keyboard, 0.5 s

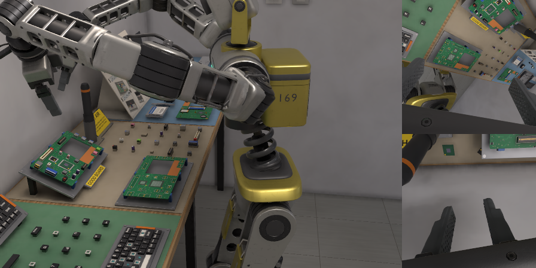R -445 470 1449, -37 92 14, -2 14 -99, 38. L -322 326 970, 5 83 55, -23 -53 82, 110. Base. Camera 1569, -1 41 91, 100 2 0

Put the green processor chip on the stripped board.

R> d32 w42 e4 L> a2 w5 B 11 0 3.7
